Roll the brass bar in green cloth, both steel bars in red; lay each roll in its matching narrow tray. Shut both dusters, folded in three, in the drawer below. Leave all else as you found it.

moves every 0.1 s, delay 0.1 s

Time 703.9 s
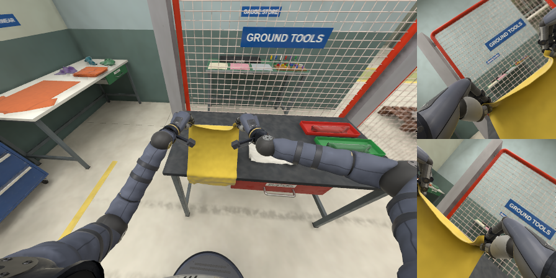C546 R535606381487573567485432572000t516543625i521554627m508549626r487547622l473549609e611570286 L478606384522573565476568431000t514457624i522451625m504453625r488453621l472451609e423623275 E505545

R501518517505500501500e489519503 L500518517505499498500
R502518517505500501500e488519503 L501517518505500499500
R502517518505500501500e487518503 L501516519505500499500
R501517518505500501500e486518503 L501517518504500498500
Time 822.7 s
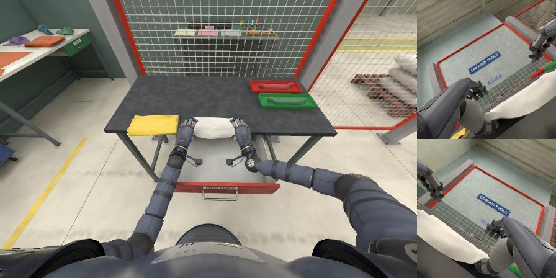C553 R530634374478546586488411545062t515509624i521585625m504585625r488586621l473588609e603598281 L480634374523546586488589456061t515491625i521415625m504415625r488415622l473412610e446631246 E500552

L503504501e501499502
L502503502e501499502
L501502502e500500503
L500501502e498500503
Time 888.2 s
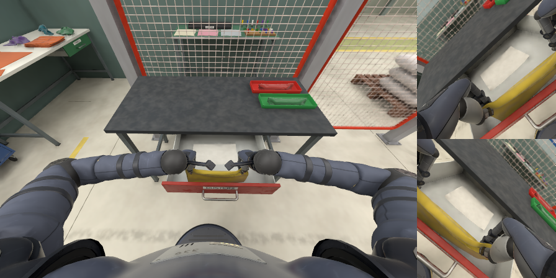C553 R534637316502599487490513599000t515535625i521550626m505550625r487548622l472588610e616585278 L480637316499599487490487401000t514466625i521450625m502451626r487453622l473451610e397591290 E500552

R500501500499500500500
hold
hold
hold
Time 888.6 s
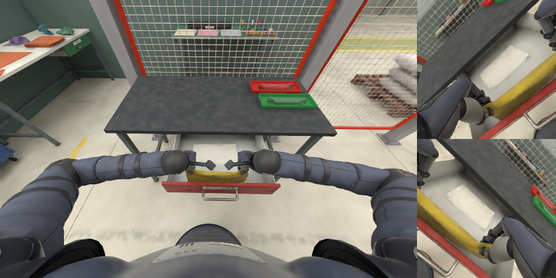C553 R534638315501599486490515598000t515535625i521550626m505550625r487548622l472588610e615585278 L480638316498599487490486401000t514466625i521450625m502451626r487453622l473451610e398592289 E500552

hold
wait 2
R500503497 L500502497499500500500
R501506495 L500505495
R501508494499501500500 L499508494499499500500
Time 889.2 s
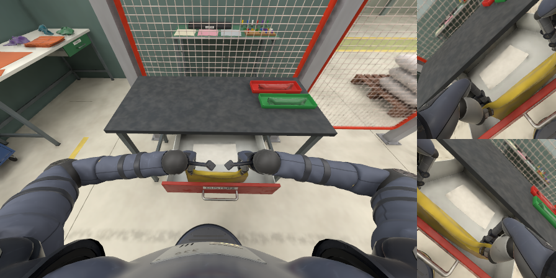C553 R534638315501599486490514598000t515535625i521550626m505550625r487548622l472588610e615585278 L480638315498599486490486402000t514466625i521450625m502451626r487453622l473451610e398592289 E500552

R500509494 L499509494
R500509496499501499500 L499509496499499500500
R501509498498501499500 L500509498e500501500
R500509499498500500500 L500510499498500501500
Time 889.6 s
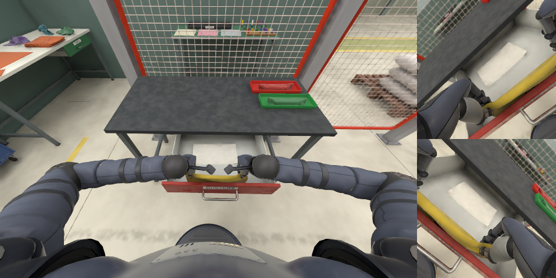C553 R535642313501599484491516598000t515535625i521550626m505550625r487548622l472588610e615587277 L480642313499599485491485402000t514466625i521450625m502451626r487453622l473451610e398594288 E500552

R500509500498500500500e500499501 L500509500498500501500
R501508501498500500500 L500508501498500500500
R500508501498500500500 L500508501498500500500
R500507502497500500500 L499507503497500500500
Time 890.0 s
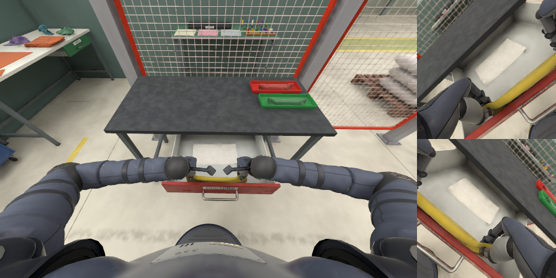C553 R535647313501598481492519598000t515535625i521550626m505550625r487548622l472588610e615588277 L480647313498598482491482402000t514466625i521450625m502451626r487453622l473451610e398595287 E500552

R500506505497500499500 L500506505496500500500
R500505508497500499500 L500505507496500501500
R501506509496500500500 L500505508497500501500
R500506508496500500500 L500506509497500500500
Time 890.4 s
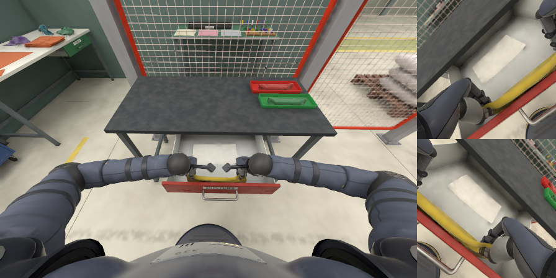C553 R535650315502597476492524597000t515535625i521550626m505550625r487548622l472588610e613588279 L480649315497597476491476403000t514466625i521450625m502451626r487453622l473451610e399595288 E500552

R500506508496500500500 L500507509496500500500
R500507509496500499500 L499508509496500500500
R500508510496500499500 L500508509496500500500
R500508510497500500500 L500508510496500501500
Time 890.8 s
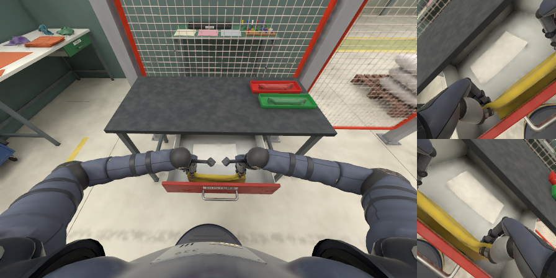C553 R534653319503595470492531595000t515535625i521550626m505550625r487548622l472588610e610589281 L480653319497596471491470405000t514466625i521450625m502451626r487453622l473451610e401595289 E500552

R501508510497500500500 L500508510496500501500
R501508509497500500500 L500508509497500500500
R500508508497500500500 L500508509497500500500
R500508508497500499500 L499508508497500500500
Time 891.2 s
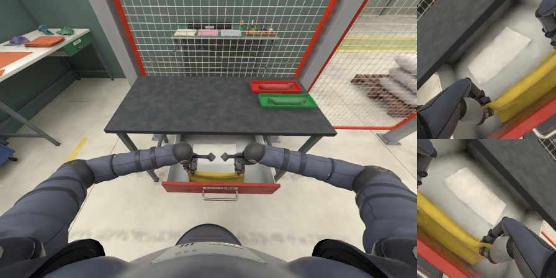C553 R535656322503594465492535593000t515535625i521550626m505550625r487548622l472588610e609589283 L480656322497594466491466407000t515466625i521450625m502451626r487453622l473451610e403595291 E500552

R500508508497500499500 L499507508498500500500
R500506507498500500500 L500506506498500501500
R500504505499500500500 L500504504
R501502502499500500500 L500502502499500500500
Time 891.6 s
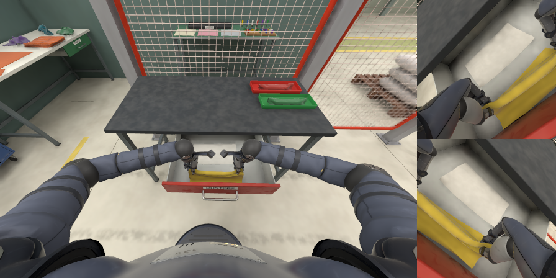C553 R535659326503592461492539592000t515535625i521550626m505550625r487548622l472588610e606590285 L480659326496592462492462408000t515466625i521450625m502451626r487453622l473451610e405596292 E500552

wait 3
R500500500
hold
L499500500
hold
L499500500
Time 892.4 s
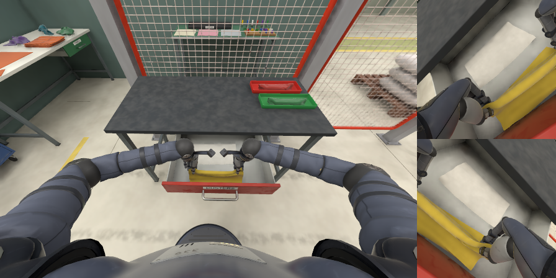C553 R535660326503592460492540591000t515535625i521550626m505550625r487548622l472588610e606591285 L480660326496592461491461408000t515466625i521450625m502451626r487453622l473451610e405596292 E500552

hold
hold
R500496499501500500500 L500496499501500500500
R500491498502500500500 L499491498502500500500
R501487498503500500500 L499487498503500500500
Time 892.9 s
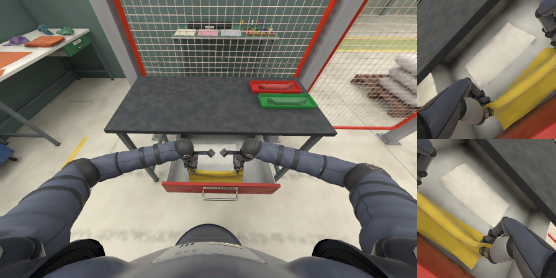C553 R534658326503592462492538592000t515535625i521550626m505550625r487548622l472588610e607590285 L480658326497593462491462408000t515466625i521450625m502451626r487453622l473451610e404595291 E500552

R501485499503500500500 L500485499503500500500e496493503
R501484499503500500500 L500484500503500500500e496492504
R500484500503500500500 L499484500503500500500
R500483501503500500500e505491502 L499482501503500500500
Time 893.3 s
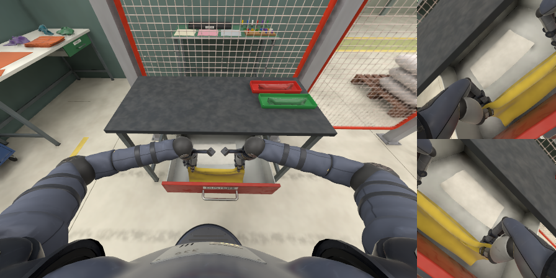C553 R535651326502594467492533594000t515535625i521550626m505550625r487548622l472588610e609588284 L480651326497594467492467406000t515466625i521450625m502451626r487453622l473451610e402592292 E500552

R500481502504500500500 L500481501503500500500
R501483503504500500500 L500483503504500500500
R501486504503500500500 L500486505504500500500
R500487508503499500500 L500488508504500500500
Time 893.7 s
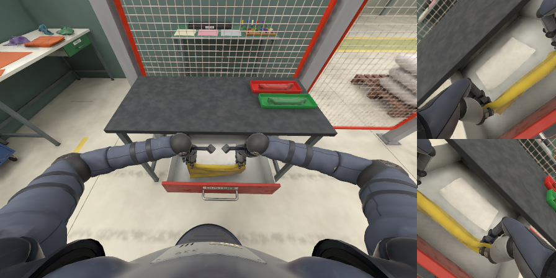C553 R535644327502596472492528596000t515535625i521550626m505550625r487548622l472588610e610585285 L480644327497596472491472404000t515466625i521450625m502451626r487453622l473451610e401590293 E500552

R500489513504499500500 L499490513503500500500
R500492516504500500500 L499491516503500499500
R500494517503500500500 L500493517504500499500
R500496516503500500500 L500496516504500500500
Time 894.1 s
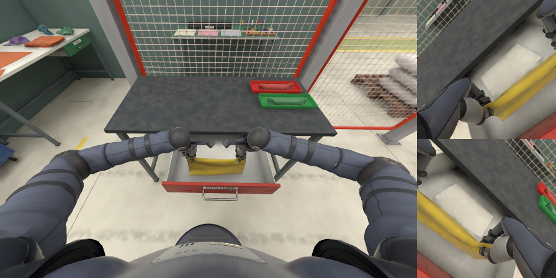C553 R535640333502597477492523597000t515535625i521550626m505550625r487548622l472588610e610583286 L480640333498597477491477403000t515466625i521450625m502451626r487453622l473451610e401589295 E500552

R500498515503500501500 L500499515503500500500
R501500514503500501500 L500500514503500500500
R501501513503500500500 L500500514503500500500
R501501513503500500500 L500501513503500500500
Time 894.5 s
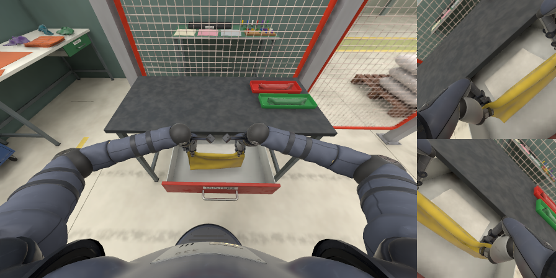C553 R535639340501598481491519598000t515535625i521550626m505550625r487548622l472588610e609583287 L480639340498598482491482402000t515466625i521450625m502451626r487453622l473451610e402588296 E500552

R500501513503500500500 L499502512503500500500e501497503
R500502511503500500500 L499502510
R500502507 L500501508501500499500
R501501503 L500501504
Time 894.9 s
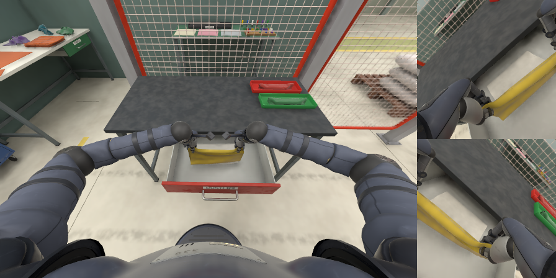C553 R535640346501599485491515599000t515535625i521550626m505550625r487548622l472588610e607584289 L480640346499599485491485401000t515466625i521450625m502451626r487453622l473451610e404587297 E500552

R500500501 L500500501501500500500
hold
hold
hold
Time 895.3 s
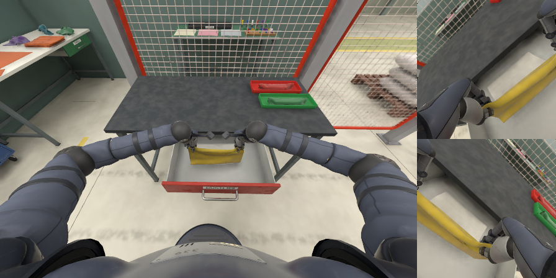C553 R535640346501599485491515599000t515535625i521550626m505550625r487548622l472588610e607584289 L480640346499599486491486401000t515466625i521450625m502451626r487453622l473451610e404587297 E500552

hold
hold
hold
hold
